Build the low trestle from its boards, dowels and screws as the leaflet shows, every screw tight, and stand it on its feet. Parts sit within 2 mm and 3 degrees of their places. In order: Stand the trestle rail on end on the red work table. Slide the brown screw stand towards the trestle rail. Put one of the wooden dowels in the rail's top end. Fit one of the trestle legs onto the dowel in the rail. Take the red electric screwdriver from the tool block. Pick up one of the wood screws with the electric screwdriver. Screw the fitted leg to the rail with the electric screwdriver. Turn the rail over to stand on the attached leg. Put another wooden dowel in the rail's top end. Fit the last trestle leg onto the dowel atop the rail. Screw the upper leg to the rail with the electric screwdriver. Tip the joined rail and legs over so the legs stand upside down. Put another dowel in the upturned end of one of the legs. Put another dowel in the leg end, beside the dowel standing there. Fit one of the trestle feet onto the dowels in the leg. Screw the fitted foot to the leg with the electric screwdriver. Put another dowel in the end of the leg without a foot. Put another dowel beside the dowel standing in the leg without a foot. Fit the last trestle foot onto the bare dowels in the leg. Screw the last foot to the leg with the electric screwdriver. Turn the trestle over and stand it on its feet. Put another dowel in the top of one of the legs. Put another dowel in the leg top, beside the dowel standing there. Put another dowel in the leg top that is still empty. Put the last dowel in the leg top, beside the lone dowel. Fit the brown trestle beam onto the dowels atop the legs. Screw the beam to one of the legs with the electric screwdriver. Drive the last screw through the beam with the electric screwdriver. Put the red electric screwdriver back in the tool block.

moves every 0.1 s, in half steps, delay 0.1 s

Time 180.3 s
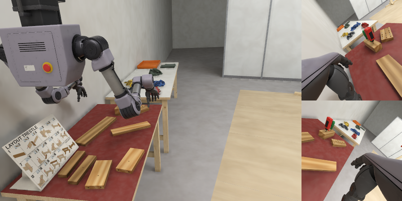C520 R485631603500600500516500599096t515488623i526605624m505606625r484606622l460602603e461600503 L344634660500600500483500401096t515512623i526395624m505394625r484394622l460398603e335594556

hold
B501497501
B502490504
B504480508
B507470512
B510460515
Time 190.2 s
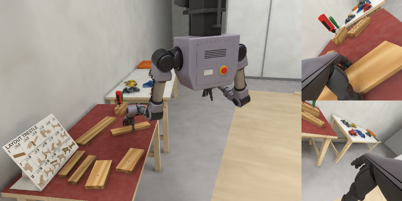C520 R608653677500600500466500594096t515488623i526605624m505606625r484606622l460602603e637622578 L444694632500600500540500408078t515500624i525408625m505408625r485408622l462405606e493624543

Lt501479501i499509501m500504500r500502500l502507503
Lt502458496i499518500m500508499r500504500l502507502
Lt503446489i498526498m500513498r500507500
Lm500514499l500504501
Li498528498m500515499r501508500l500504501
Ll500504501
Lt504449488l500503501
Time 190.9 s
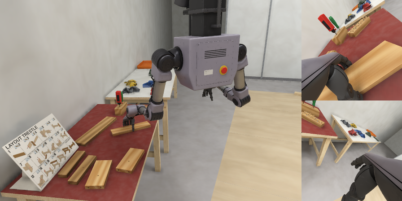C520 R608653677500600500466500594096t515488623i526605624m505606625r484606622l460602603e637622578 L444694632500600500540500408073t515497625i525409626m505408625r485408621l464413609e493624543

Lm500516498l500502501
L500488500
L500468500l499502500
L497444497497504503500l499500500
L493426492491508505500
L488432483486514509500i498528497l498497499
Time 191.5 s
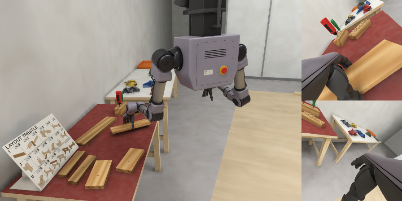C520 R609653677500600500466500594096t515488623i526605624m505606625r484606622l460602603e637623578 L444686631498600498538499407073t515497625i525409626m505408625r485408621l464414610e493625541

L483450476481520513500l498499500
L482466468478524514500l498500500
L482474468476526515500l498500500
L482476468476526515500l498500500
L481476466476526517500l498500500
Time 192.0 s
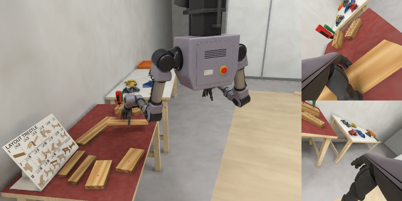C520 R609653677500600500466500594096t515488623i526605624m505606625r484606622l460602603e637622578 L439675623485597482521486403073t515497625i525409625m505408625r485408621l464413610e491625539

L481476466476524517500l498500500
L484478467476524515500i498528498l498500500
L483478470476524515500i498528498l498501500
L483480470474526516500i498528498l498501500
L484482467474526516500l498501500
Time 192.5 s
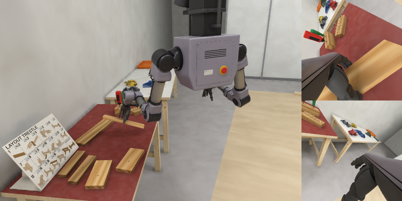C520 R609653677500600500466500594096t515488623i526605624m505606625r484606622l460602603e637622578 L434669614466588468502467406073t515497625i525409626m505408625r485408621l464413610e489625539

L487484471474524516500l498501500
L487486471474524518500l498502500
L486488473476524517500t505449489l498502500
L488490472476524517500l498501500
L488492472474524518500l497501500
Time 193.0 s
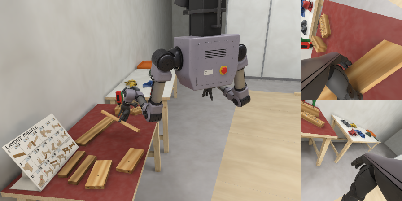C520 R609653677500600500466500594096t515488623i526605624m505606625r484606622l460602603e637622578 L429665606446574460488446416073t516497625i525409626m505408625r485408621l464414609e490625539

L491494476474524518500l497500500
L492494477474522518500t503449488l497500500
L492494477474522518500r501509500l497500500
L494496477474522518500l497501500
L496496476474522518500l497502500
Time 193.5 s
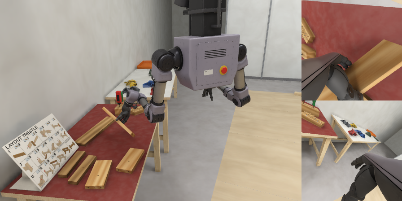C520 R609653677500600500466500594096t515488623i526605624m505606625r484606622l460602603e637623578 L426663600427554459483427434073t516497625i525409626m505408625r485408621l464413609e494626538

L496496478474522518500t503449489i498529498l497501500
L497496480474522518500i498529498l497500500
L497496480473522518500i498529497l497499500
L500496481473522518500i498529497l497500500
L500494481475520520500l497502500
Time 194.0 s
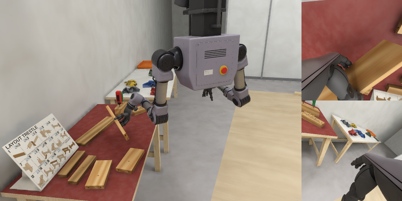C520 R609653677500600500466500594096t515488623i526605624m505606625r484606622l460602603e637623578 L425662594412533465484411457073t516497625i525409626m505408625r485408621l463412609e499627535

L500492481473520520500i498529498l497503500
L501492480473520518500i498529498l497501500
L500492483476520515500i498529498l497499500
L501494485479516514500i498529498l496498500
L501496491486510509500i498529498l497500500
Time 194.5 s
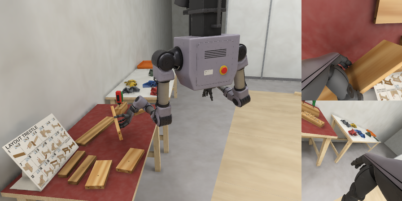C520 R609653677500600500466500594096t515488623i526605624m505606625r484606622l460602603e637623578 L425659590403512477493402480073t516497625i525408626m505408625r485408621l463413609e505628531

L501498497493504505500t503450489i498529498l497503501
Li498529498l500505501
hold
hold
L499498496495506504500i498529498l499499500
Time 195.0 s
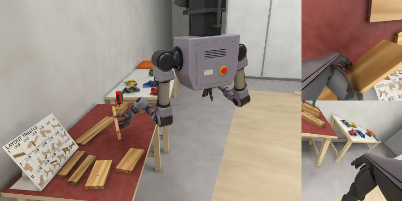C520 R609653677500600500466500594096t515488623i526605624m505606625r484606622l460602603e637622578 L425659589402507479496401485073t516497625i525408626m505408625r485408621l464416610e506628529

L499496492486510509500
L501494485479516514500
L503492484476518517500
L502490482473520518500
L500490483473520518500
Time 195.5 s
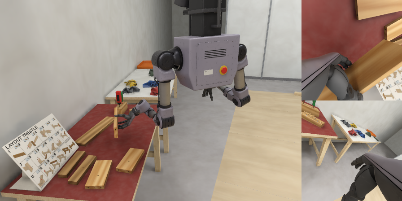C520 R609653677500600500466500594096t515488623i526605624m505606625r484606622l460602603e637622578 L425657587401495491505400500073t515497625i525408626m505408625r485408621l464414610e508629525

L500490483473520518500
L500490483473520518500
L502490482473520518500i498529498l499500500
L500490483473520518500i498529498l499500500
L500490483473520518500i498529498l499500500
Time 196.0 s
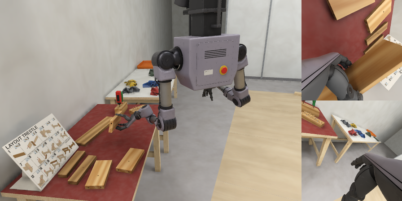C520 R609653677500600500466500594096t515488623i526605624m505606625r484606622l460602603e637622578 L425654583403479512523405522073t515497625i525408626m505408625r485408621l464414610e510629517

L499490485473520518500i498529498l498500500
L501490485473518518500i498529498l498500500
L501490485473518518500i498529498l498500500
L501488485473520518500i498529498l498500500
L499488485472520516500i498529498l498500500
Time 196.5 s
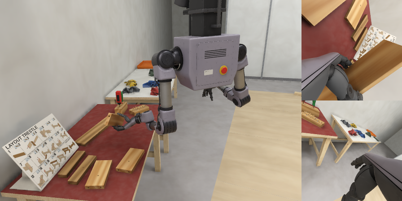C520 R609653678500600500466500594096t515488623i526605624m505606625r484606622l460602603e637622578 L426651580411470535543418539073t515497625i525408626m505408625r485408621l464414610e509628507

L499490485472518516500i498529498l498500500
L500490487473518518500i498529498l498500500
L502490487473520518500i498529498l498501500
L500490487473520518500i498529498l498501500
L500490487473518518500i498529498l498500500
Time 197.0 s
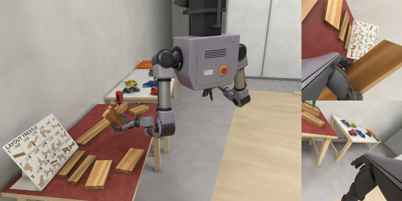C520 R609653677500600500466500594096t515488623i526605624m505606625r484606622l460602603e637622578 L427649577424469557562438548073t515497625i525409626m505408625r485408621l464414610e506626496

L500490487472518516500i498529498l498500500
L500492487472518516500i498529498l498501500
L500494487470520517500i498529498l497501500
L500494487471520519500t505449489i498529498l497500500
L500496489473518518500i498529498l497501500
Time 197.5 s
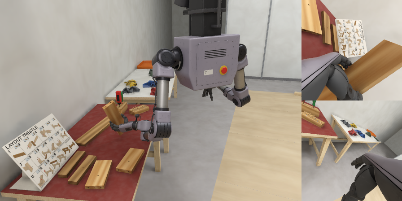C520 R609653677500600500466500594096t515488623i526605624m505606625r484606622l460602603e637622578 L427647575440476576578461549073t515497625i525409626m505408625r485408621l464414609e500622485

L500498489472518516500i498529498l497501500
L501500491472518516500i498529498l497501500
L500504489472518516500i498529497l497501500
L500506489472518516500i498529497l497501500
L501506491475516513500t506449489i498529498l497501500
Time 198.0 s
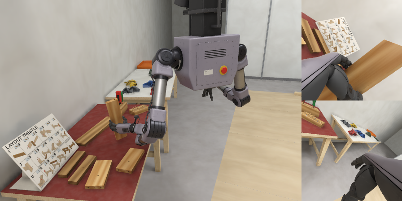C520 R609653677500600500466500594096t515488623i526605624m505606625r484606622l460602603e637622578 L428648572456489589590486542073t515497625i525409625m505408625r485408621l464414609e493616476

L500506494479514512500i498528498l497500500
L499504496484510510500i498528498l497500500
L499502498489506506500i498529497l497500500
Li498529498l497501500
L502500499i498529498l497501500
